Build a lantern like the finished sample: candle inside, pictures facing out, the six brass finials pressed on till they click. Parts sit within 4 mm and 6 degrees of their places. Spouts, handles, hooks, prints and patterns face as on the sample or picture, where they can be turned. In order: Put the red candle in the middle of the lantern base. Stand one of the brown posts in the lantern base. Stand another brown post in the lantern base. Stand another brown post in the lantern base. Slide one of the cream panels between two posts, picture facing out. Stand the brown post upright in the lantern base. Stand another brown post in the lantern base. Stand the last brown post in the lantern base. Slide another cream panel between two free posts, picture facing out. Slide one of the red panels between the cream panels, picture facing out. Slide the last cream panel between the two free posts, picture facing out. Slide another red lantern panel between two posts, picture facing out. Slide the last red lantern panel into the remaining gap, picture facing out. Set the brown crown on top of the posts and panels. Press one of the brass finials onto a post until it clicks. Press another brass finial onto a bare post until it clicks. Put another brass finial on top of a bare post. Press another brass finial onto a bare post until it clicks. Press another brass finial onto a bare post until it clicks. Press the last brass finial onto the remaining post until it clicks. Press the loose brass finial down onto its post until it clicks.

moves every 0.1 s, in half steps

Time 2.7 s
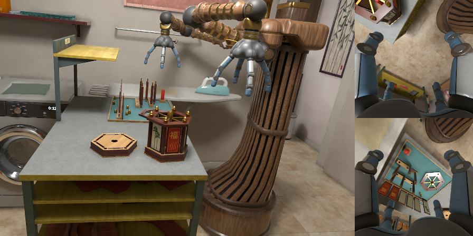C519 R482561697500600500501500400195t500390679i609500679m500609679r391500679e520505793 L568549515500600500499500600195t500610679i610500679m500390679r390500679e520487606

R502498502 L502498502
R505498511t500506500i494500500m500494500r506500500 L510498505
R508498525t500512500i489500500m500489500r511500500 L519498508
R511498547t500511500i489500500m500489500r511500500 L535496516
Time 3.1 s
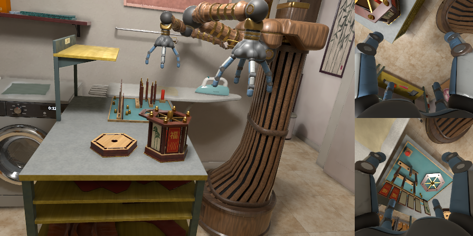C519 R482561700500600500501500400182t500399679i601500679m500601679r399500679e520506795 L571549516500600500499500600195t500610679i610500679m500390679r390500679e520487605

R515498570t500509500i489500500m500489500r511500500e526508557 L554496524
R519500588t500506500i489500500m500489500r511500500e535506568 L569498529
R522500599t500505500i489500500m500489500r511500500e544508577 L579498532
R522498603t500505500i489500500m500489500r511500500e549510575 L579498530
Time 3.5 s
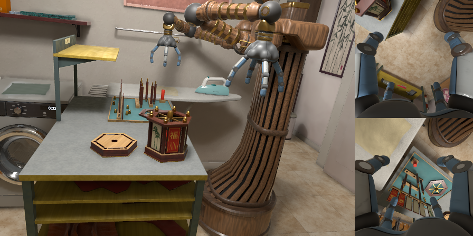C519 R486561720499600500501500400161t500408679i588500679m500588679r412500679e529507811 L586549522500600500499500600195t500610679i610500679m500390679r390500679e522484603

R520498601t500507500i489500500m500489500r511500500e553508574 L572498527
R520500601t500508500i489500500m500489500r511500500e555510570 L552498521
R520500603t500508500i489500500m500489500r511500500e561502569 L535500514
R520500603t500508500i489500500m500489500r511500500e570476565 L521500508
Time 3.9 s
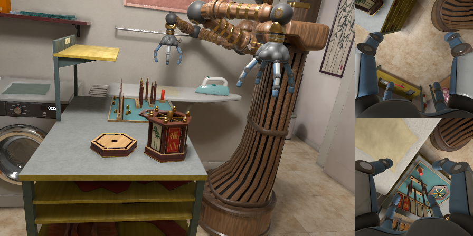C519 R489561734500600500502500400138t500417679i575500679m500575679r425500679e539509825 L597549525500600500498500600195t500610679i610500679m500390679r390500679e524481599

R502500504500498500500t500509500i489500500m500489500r511500500 L491494505500500500500
Rt500509500i488500500m500488500r512500500
Rt500509500i488500500m500488500r512500500
Rt500509500i488500500m500488500r512500500 L504498502
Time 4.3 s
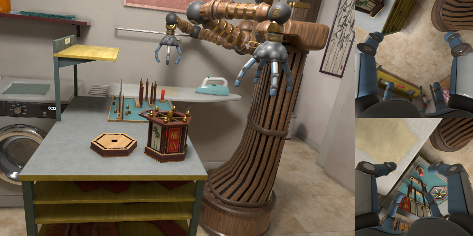C519 R489561735500600500502500400116t500427679i563500679m500563679r437500679e540509825 L595549526500600500499500600195t500610679i610500679m500390679r390500679e523482600

Rt500511500i487500500m500487500r513500500
Rt500512500i487500500m500487500r513500500
Rt500512500i487500500m500487500r513500500
Rt500513500i487500500m500487500r513500500
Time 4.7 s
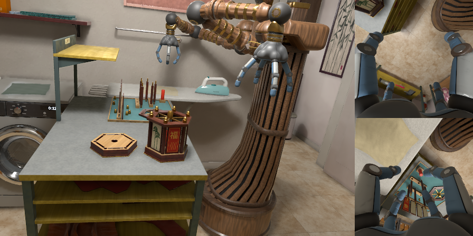C519 R489561735500600500502500400084t500443679i546500679m500546679r454500679e539509825 L595549526500600500499500600195t500610679i610500679m500390679r390500679e523482600

Rt500513499i487500499m500487499r513500499
Rt500513499i487500499m500487499r513500499
Rt500513500i487500500m500487500r513500500
Rt500512500i495500500m500495500r505500500
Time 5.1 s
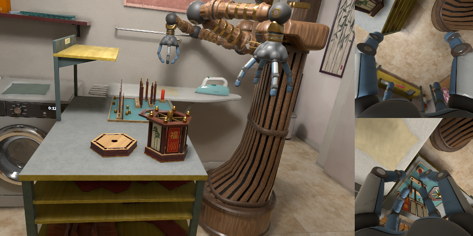C519 R489561735500600500502500400052t500459679i531500679m500531679r469500679e539509825 L595549526500600500499500600195t500610679i610500679m500390679r390500679e523482600

Rt500512500i495500500m500495500r505500500
Rt500507500i497500499m500497499r503500499
Rt500509496i482500493m500482493r518500493
Rt500502500i499500500m500499500r501500500
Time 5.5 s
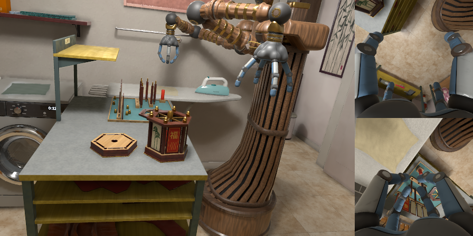C519 R489561735500600500502500400031t500471677i521500676m500521676r479500676e539509825 L595549526500600500499500600195t500610679i610500679m500390679r390500679e523482600

Rt500504499i495500498m500496498r505500498
Rt500514494i485500491m500485491r515500491 B501504501
Rt500500501i505500502m500505502r495500502 B502511501
Rt500501500i501500500m500500501r499500500 B503518500
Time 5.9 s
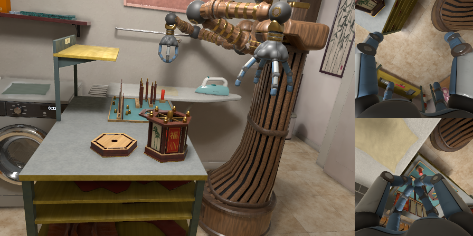C519 R488561733500600499502499400021t500477676i518500674m500518674r482500674e539508823 L594548524500600500499500600195t500610679i610500679m500390679r390500679e523482597

Rt500493505i514500507m500513507r486500507 B505525500
Rt500497502m500507503 B506533500
B507539500
L502502496 B508543500
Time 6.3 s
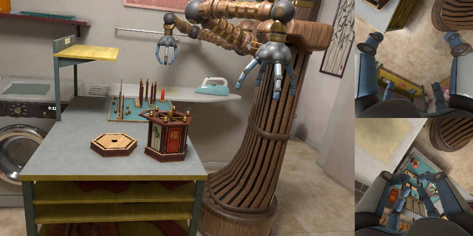C519 R486561716500600500502500400035t500472679i527500679m500527679r473500679e536508809 L592549507500600500499500600195t500610679i610500679m500390679r390500679e521482583

B509548501
B510552501
B511556500
B512559500
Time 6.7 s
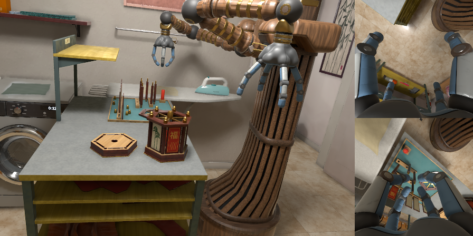C519 R481561692500600500502500400036t500472679i528500679m500527679r472500679e532508785 L588548483500600500498500600195t500610679i610500679m500390679r390500679e517482560

B512562500
B512564500
B512564500
B512564501
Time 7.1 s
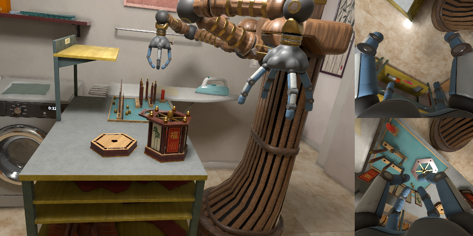C519 R476561663500600500502500400036t500472679i528500679m500527679r472500679e527508757 L583549454500600500498500600195t500610679i610500679m500390679r390500679e512482531

B512564501
B512562500
B512559500
B511556500
